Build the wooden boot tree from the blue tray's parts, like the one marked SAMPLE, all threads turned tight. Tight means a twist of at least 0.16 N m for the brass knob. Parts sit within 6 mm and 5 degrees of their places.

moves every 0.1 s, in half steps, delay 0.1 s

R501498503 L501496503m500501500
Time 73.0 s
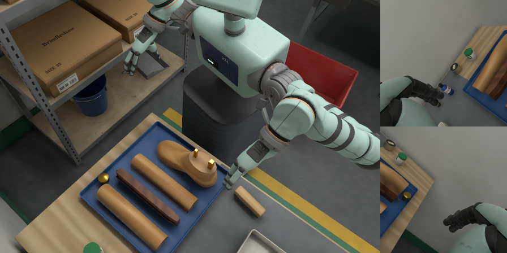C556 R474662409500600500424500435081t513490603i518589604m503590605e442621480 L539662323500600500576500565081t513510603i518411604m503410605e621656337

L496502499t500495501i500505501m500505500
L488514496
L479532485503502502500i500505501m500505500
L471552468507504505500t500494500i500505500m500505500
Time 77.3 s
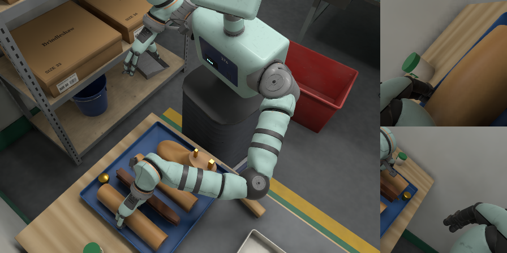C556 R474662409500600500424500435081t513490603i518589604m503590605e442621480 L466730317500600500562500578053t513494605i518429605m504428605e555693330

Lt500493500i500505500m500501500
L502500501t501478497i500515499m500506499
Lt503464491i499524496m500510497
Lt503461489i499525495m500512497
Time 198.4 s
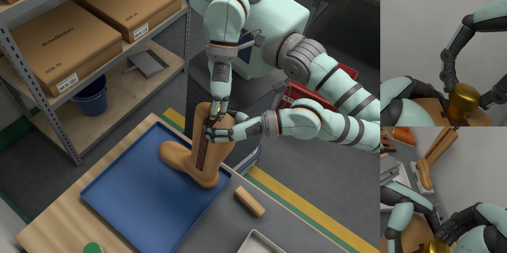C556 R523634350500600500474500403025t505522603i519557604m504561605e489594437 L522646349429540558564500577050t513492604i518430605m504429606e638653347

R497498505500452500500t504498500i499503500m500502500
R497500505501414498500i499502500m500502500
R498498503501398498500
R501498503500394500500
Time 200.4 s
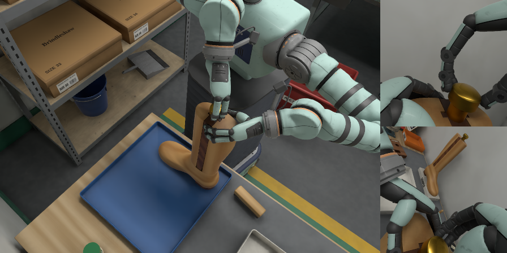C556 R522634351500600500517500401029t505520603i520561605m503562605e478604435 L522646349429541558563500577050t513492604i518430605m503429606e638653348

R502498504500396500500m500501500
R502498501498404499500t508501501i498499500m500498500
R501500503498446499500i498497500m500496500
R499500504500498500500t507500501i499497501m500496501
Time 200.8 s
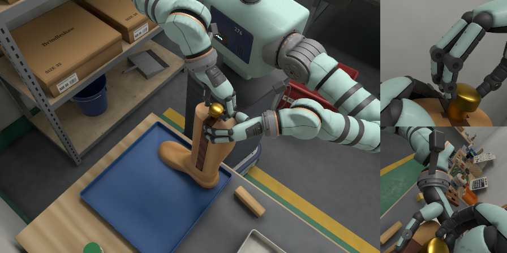C556 R522635350501600500578500437031t508518604i518561605m503563605e480616427 L523646349429540558563500578050t513492604i518430605m503429605e638654348

R499496504500550500500t503507499i500498500m500499500
R501496506500588500500t502516496i500493498m500498499e480442535
R501496506500602500500t501517496i499492498
R502496504500604500500t502517496i499491498m500495499
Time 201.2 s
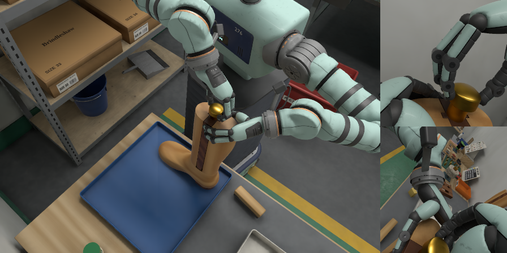C556 R522635351500600501543501410027t510521604i518559605m503561605e477605434 L522646349429541558563500577050t513492604i518430605m503429605e638654348

R502496501499604502500t504514497
R500496500497596501500t504510498i499493499m500496499
R501496503498554499500t503503500i500497500m500499500
R499496504500502500500t503499500i500500499m500503500
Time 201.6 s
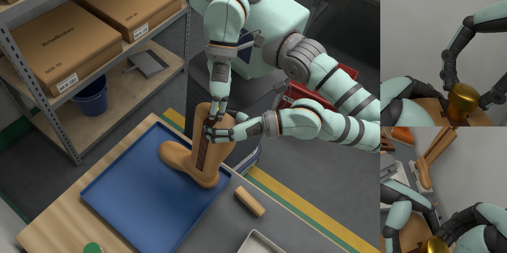C556 R522635350500600500474500404025t506522604i518560605m503559605e489593438 L523646349429540558563500577050t512492604i518430605m503429605e638654348

R499498504500452500500t503498500i500501499m500504500
R499498504501414498500t502498500i500501500m500504500
R498498503500398500500
R499498502500396500500m500501500
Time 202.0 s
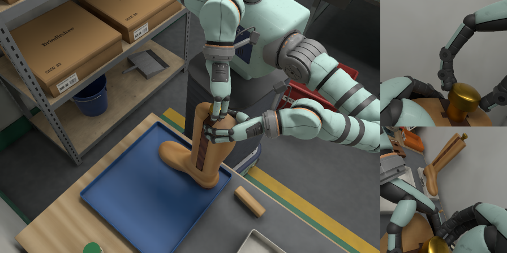C556 R522634351500600500517500401031t509519604i518562605m503563605e478604435 L522646349429541558563500578050t513492604i518430605m503429605e638653348

R502498504500396500500i500499500m500499500
R502498504500402500500
R502500504499440497500
R502500504499480497500
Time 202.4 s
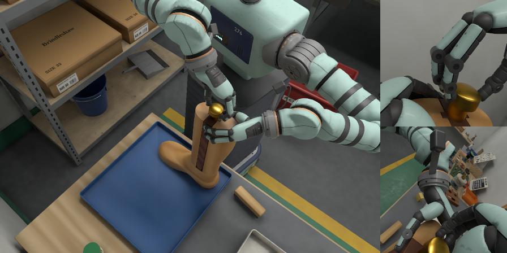C556 R522635350500600500578500438031t509518604i518561605m503563605e480617427 L523646349429540558563500578050t513492604i518430605m503429605e638654348

hold
hold
hold
R501496503499506502500t504499500i499498500m500498500 Lt503461489i500525495m500515497
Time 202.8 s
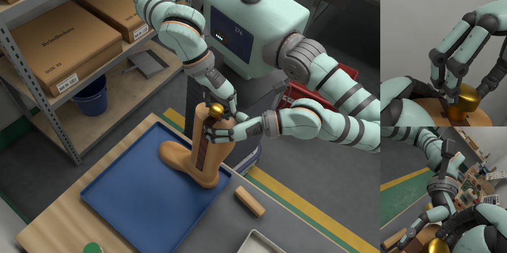C556 R522635351501600500581499441031t509518604i518561605m503563605e480617427 L522646349429541558563500578050t513492604i518430605m503429605e638654348

R499496502499520502500i499497500m500496500
R501496503502554501500t503501500i499500500m500501500e480466525
R499496504500588500500t502510499i500495499m500499500
R499496504500602500500t502520496i500489498m500496499
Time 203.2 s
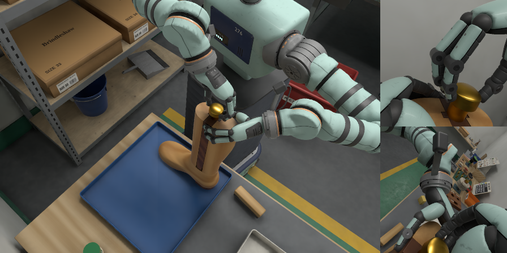C556 R522635350500600501560501420031t512517604i518560605m503561605e476610432 L522646349429540558563500578050t513492604i519430605m503429605e638654348

R502496504498602499500t503528491i499483495m501492498
R502496501498602499500i499483494m501492497
R499496502498596499500t505519494i499488496m500495498
R499496502500556500500t506506499i499497499m499498499
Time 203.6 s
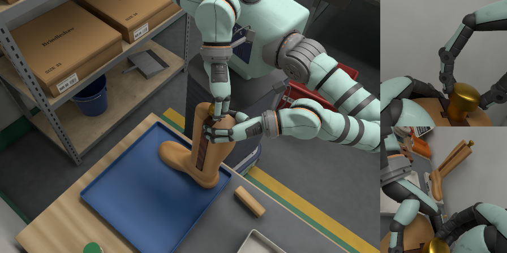C556 R523635350500600500487500401024t505522603i519557605m504560605e488594437 L522646349429540558563500577050t512491604i519430605m503429605e638653348

R496494502500504500500t506498501i499503501m499500500
R495496504500452500500t505498501i499503501m500501501
R497498505500414500500t503498500i499503500m500502500
R498498506500398500500i500502500m500503500
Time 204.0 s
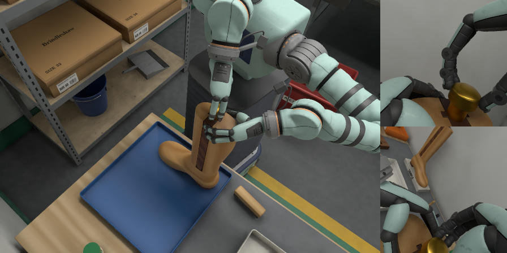C556 R522634350500600500497500400030t510519604i519560605m503561605e481600436 L523646349429540558563500577050t513491604i519429605m503429605e638653348

R501498503500396500500m500501500
R503498502501396498500t501499500i500501500
R502498504499402497500t502499500i499498500m500498500
R501500503498446499500i499496500m500496500
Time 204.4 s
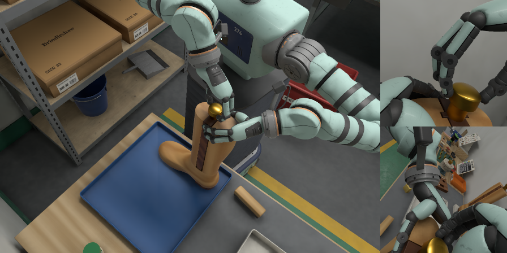C556 R522634350500600500569501427032t511517604i519562605m503563605e479616428 L522646349429541558563500578050t513491604i519429605m503429605e638654348

R499500504500498500500t502504500i499498500m501500500e504498498
R498496506500550500500t502513498i499493499m500498500e477472523
R499494504500588500500t503524493i499487496m500495498
R501496506500602500500t503525492i499484495m500492498
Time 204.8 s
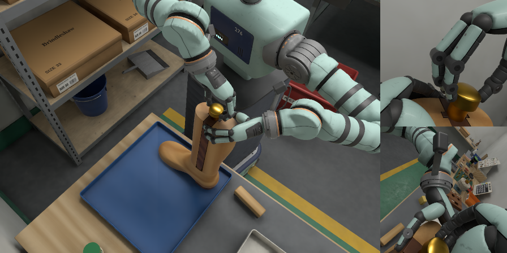C556 R522635350500600501560500420028t512520604i518559605m503560605e476610432 L522646349429541558563500578050t513491604i519429605m503429605e638654348

R502496504500604500500
R502496501500604500500t508524493i499484495m500492498e567420522
R502496501497596501500t509517496i499489497m500494498
R499496502497554501500t504506499i499497499m500498499
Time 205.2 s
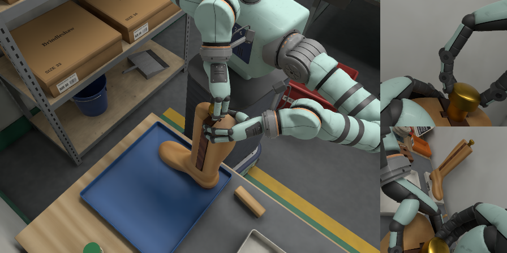C556 R522635350500600501486501401024t504522603i519558605m503559605e488594437 L523646349430540558564500577050t512491604i519430605m503429605e638654348

R499496504500504500500t502499500i499501500m500502500
R499498504502452501500t502498500i500501500m500504501
R499498504500414500500t502497500i500501500m500504500
R498498503501400498500t501497500i500501500m500503500
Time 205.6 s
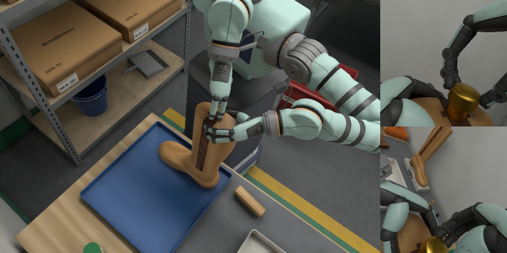C556 R522634350499600500498500400028t505520603i519561605m503561605e481599436 L523646349429540558563500577050t512491604i519430605m503429605e638653348

R498498503500396500500t501498500
R502498504500396500500m500499500
R502498504498404499500t507502502i499498501m500498501
R502500504499446497500m500496501
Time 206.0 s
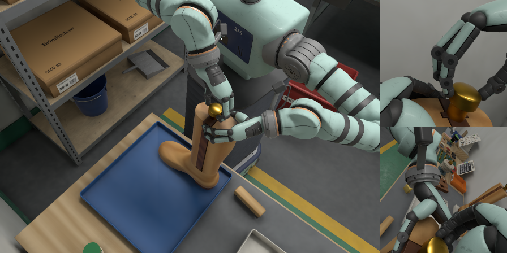C556 R522634350500600500569500427031t506518603i518561605m503562604e479615428 L522646349429541558563500578050t513491604i519430605m503429605e638654348

R501500503500498500500t506510499i499494499m500498500
R499496504499550502500t504521494i499488496m500495498e478470524
R499494504500588500500
R499496504500602500500t504516496i500490498m501495499
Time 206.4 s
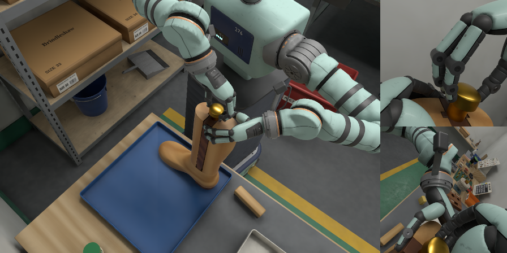C556 R522635350500600500567500426027t510520604i518559605m503560605e477614430 L523646349429540558563500578050t513491604i519430605m503429605e638653348

R502496504500604500500t507513497i500492498m501497499
R503496502500604500500t508510498i499493499m500497500
R503496502498596499500t507506499i499495499m500499500e584436512
R502496501497554501500t502502500i499498500
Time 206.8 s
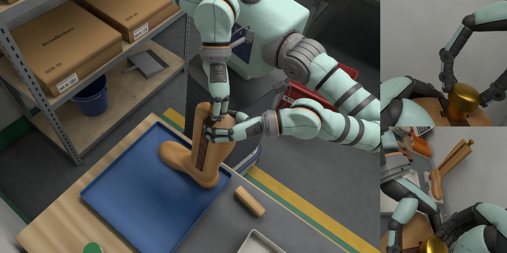C556 R522635350500600501486501401025t507521604i519559605m504559605e488594438 L523646349429540558563500577050t512492604i519430605m503429605e638654348

R501496503499504502500t500499500i500500499m500501500
R499498504502452501500i500501500m500502500
R498498506501414498500t500499500i500502500m500503500
R497498505500398500500t500498500i500502500m500503500
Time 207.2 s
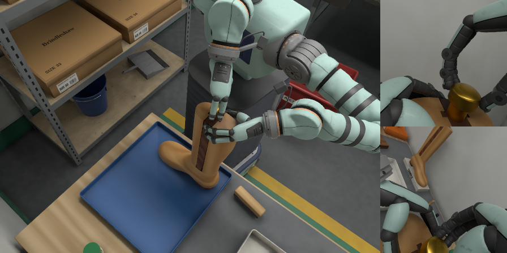C556 R523635350500600500497500400029t507519604i519561605m503561605e481599436 L523646349429540558563500577050t512492604i519430605m503429605e638653348

R499498502500396500500i500502500
R502498501500396500500i500501500m500501500
R502498504498404499500t506502500i499497500m500497500
R502500504499446497500t506504500i499498500m500499500
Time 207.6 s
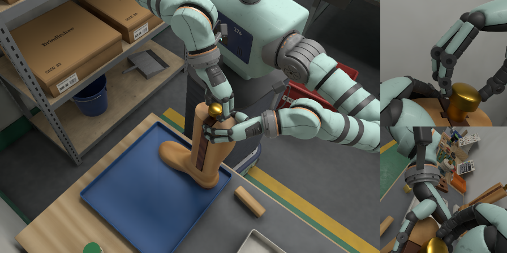C556 R522634350499600500562500421033t506517604i519563605m503563605e477612430 L522646349429541558563500578050t513492604i519430605m503429605e638654348

R499498504500498500500t506513498i499493499m500497499
R498496506499550502500t504523494i499488497m500494498e478472521
R501496506500588500500t504525492i499485496m500493498
R502496504500602500500t505522493i499486496m500495499
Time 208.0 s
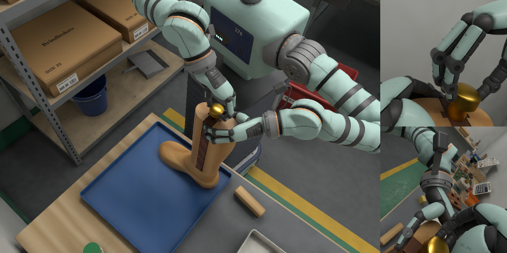C556 R522635350500600500560500420026t509521604i518560605m503560604e476610432 L523646349429541558563500577050t512492604i519430605m503429605e638654348

R503496502500604500500t508520494i499487497m500495499e539418532
R503496502500604500500t511516496i499490497m500497499 Lt505462489i498525495m501515497
R503496502498596499500t510510499i499494499m500498500
R503496502497554501500t504502500i500498499m500501500
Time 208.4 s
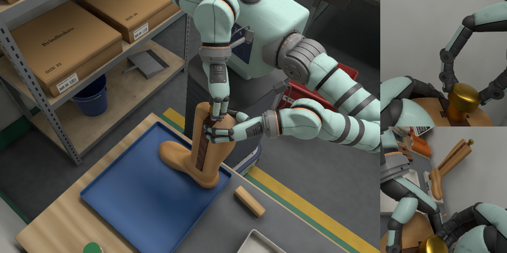C556 R522635350500600501486501401021t504524603i518559605m503557604e488594437 L523646349429540558563500577050t512492604i518431605m503430605e638654348

R502496504499504502500t501497500i500501500m500503500
R501496506502452501500t501496500i500502500m500504500
R501498506502412501500t501496500i500502500m500504500e437554486
R499498504500398500500t501497500i500502500m500503500
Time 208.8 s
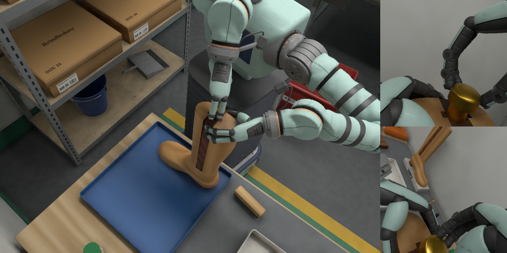C556 R522635350500600500497500400028t504521603i518561605m503560604e481599437 L523646349429540558563500577050t513492604i518430605m504430605e638653348

R501496503500396500500
R502498501500396500500i500499500m500500501
R501500503498404499500t508501501
R502500504498446499500i500496500m500497501
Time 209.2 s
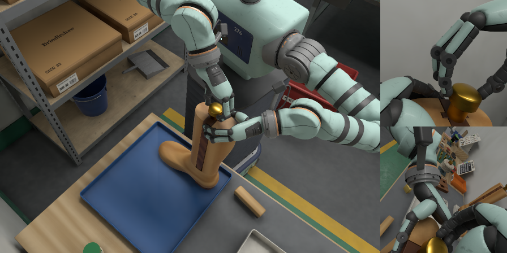C556 R522634350500600500569500427031t505518603i518562605m503562604e479615428 L522646349429541558563500578050t513492604i518430605m504430605e638654348

R501498506500498500500t507503501i499499500m500500501
R500494507502552501500t504513498i499493499m500497499
R499496504500590500500t503523494i499487497m500494498e481442538
R501496503498604499500t503524493i499485496
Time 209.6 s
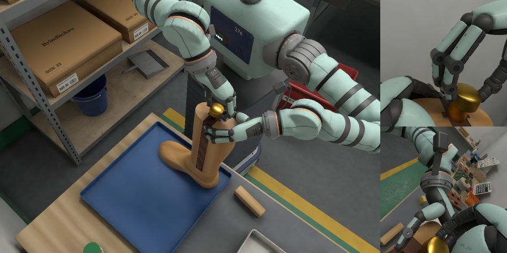C556 R522635350500600501559501419027t511520604i518560605m503560605e476609432 L522646349429541558563500578050t513492604i518430605m504430605e638654348

R501496503498598499500t503516496i499490498m500496499
R502496501498556499500t505505499i499497499m500499500
R501496503500506500500t506498500i500501500m500502500
R498498503500470500500t506497501i500502500m500504501
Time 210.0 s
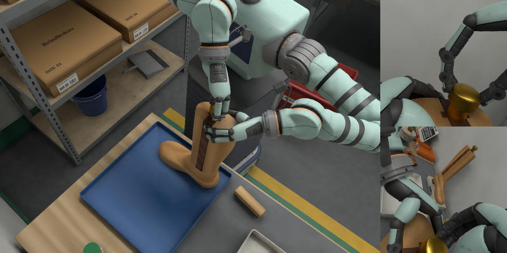C556 R522635350500600500510500400025t506521603i518560605m503558604e480600437 L523646349429540558563500577050t512492604i518430605m504430605e638654348

R498498503500448500500t504497500i500502500
R499498504500438500500t502499500m500502500
R502498504500440500500
R503498502500466500500
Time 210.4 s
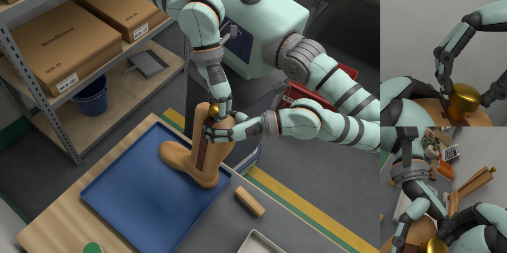C556 R522635350500600500547500412032t511518604i518562605m503562605e476610432 L522646349429541558563500578050t513492604i518430605m504430605e638654348

Ri500499500
R501496506
R498496506500502500500
hold
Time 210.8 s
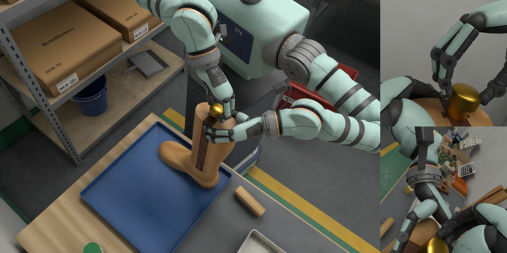C556 R522635350500600500555500417032t511518604i518561605m503562605e476611432 L523646349429540558563500578050t513492604i518430605m504430605e638654348

hold
hold
R502496504t502502501i500498501m500498501
Rt502507501i500492501m500493501
Rt501503500i500496500m500497500
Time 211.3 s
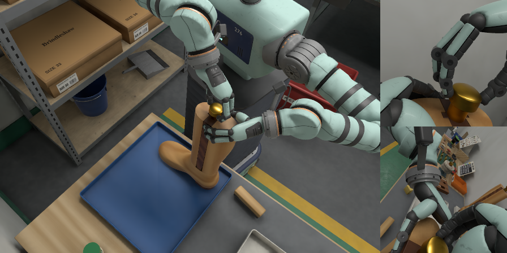C556 R522635350500600500555500416030t512518604i518561606m503561605e476611432 L522646349429541558563500578050t513492604i518430605m504430605e638654348

Rt501510498i499494498
Rt502521493i499488495m501497497
Rt503528489i499483494m501493497
R501498506500502500500
R501496506500516500500t504528489i499480493m500490497
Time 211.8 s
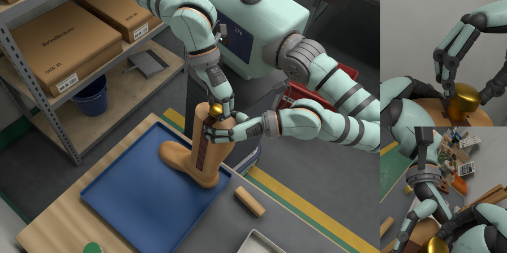C556 R522635351500600500554500416025t512522604i518559605m504559604e476611432 L523646349429540558563500578050t513492604i518430605m504430605e638654348

R501496503500532500500t504527490
R501496503498538499500e510464514
R499496504498540499500i499481494
R499496504500540500500t509528489
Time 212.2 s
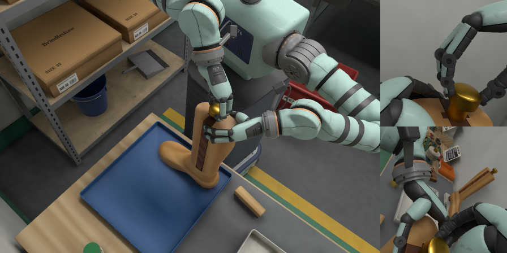C556 R522635351501600500530500405025t507522604i518558605m503559605e477604435 L522646349429540558563500577050t513492604i518430605m504429605e638654348

R499496502499536502500
R499496502499524502500
Rt514528490
hold
